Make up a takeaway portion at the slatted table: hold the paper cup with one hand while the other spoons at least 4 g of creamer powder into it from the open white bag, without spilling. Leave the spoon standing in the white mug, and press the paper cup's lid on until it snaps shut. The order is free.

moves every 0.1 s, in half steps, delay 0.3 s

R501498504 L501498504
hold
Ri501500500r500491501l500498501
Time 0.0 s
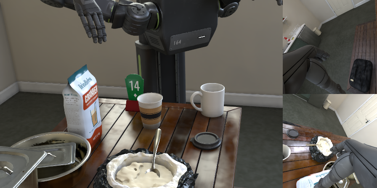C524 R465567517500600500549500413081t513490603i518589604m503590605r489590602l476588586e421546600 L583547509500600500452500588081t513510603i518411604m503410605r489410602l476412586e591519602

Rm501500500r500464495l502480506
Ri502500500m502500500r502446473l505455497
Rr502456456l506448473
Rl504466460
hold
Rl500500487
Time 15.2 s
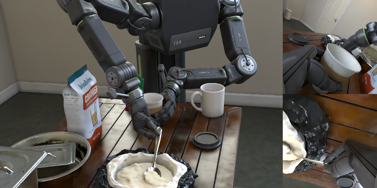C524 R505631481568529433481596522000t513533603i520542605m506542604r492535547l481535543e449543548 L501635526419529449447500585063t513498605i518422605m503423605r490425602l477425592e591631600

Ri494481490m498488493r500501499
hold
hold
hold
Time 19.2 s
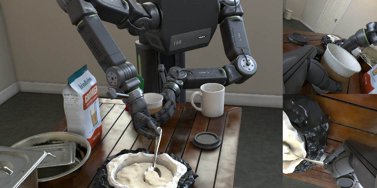C524 R505631481568529433481596522000t513533603i519542605m506542604r492536547l481535542e449543548 L501635526419529449447500585063t513498605i517422606m503423606r489425602l477425592e591631600

hold
hold
Ri494481489m497488493
hold
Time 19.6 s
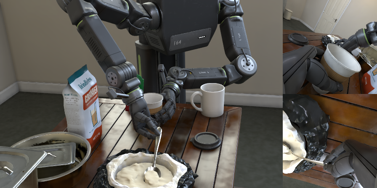C524 R505631481568529433481596522000t513533603i519542605m507542604r492536547l481535542e449543548 L501635526419529449447500585063t513498605i517422606m503423606r489425602l477425592e591631600

hold
hold
hold
Rm499489494
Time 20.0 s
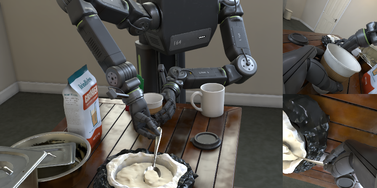C524 R505631481568529433481596522000t513533603i520541605m505542605r492536547l481535542e449543548 L501635526419529449447500585063t513498605i517422606m503423606r489425602l477425592e591631600

Lt499492500i500507500
hold
hold
Rt505530483m498488493
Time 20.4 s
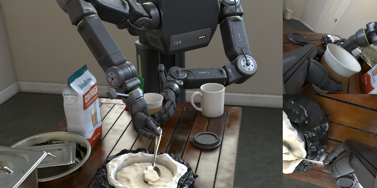C524 R505631481568529433481596522000t513533603i520541605m505542605r492536547l481535542e449543548 L501635526419529449447500585063t513498605i517422606m503423606r489425602l477425592e591631600

hold
hold
hold
hold
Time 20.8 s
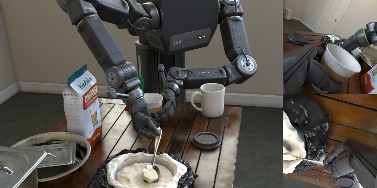C524 R505631481568529433481596522000t513533603i520541605m506542605r492536547l481535542e449543548 L501635526419529449447500585063t512498605i517422605m503423606r489425602l477425592e591631600

hold
hold
hold
hold
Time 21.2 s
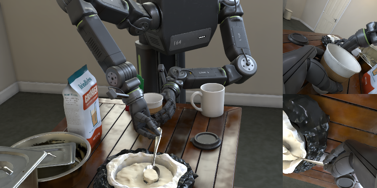C524 R505631481568529433481596522000t513533603i520541605m505542605r492536547l481535542e449543548 L501635526419529449447500585063t512498605i517422605m503423606r489425602l477425592e591631600

hold
hold
Lt501491501r500502500
hold
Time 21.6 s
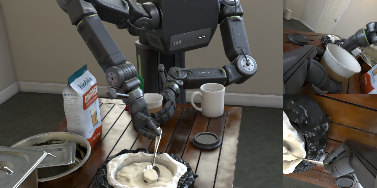C524 R505631481568529433481596522000t513533603i520541605m505542605r492536547l481535542e449543548 L501635526419529449447500585063t512498605i517423605m503423606r489425602l477425592e591631600

hold
hold
hold
hold
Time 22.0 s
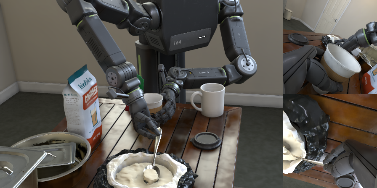C524 R505631481568529433481596522000t513533603i520541605m505542605r492536547l481535542e449543548 L501635526419529449447500585063t513498605i517422605m503423606r489425602l477425592e591631600

hold
hold
hold
hold
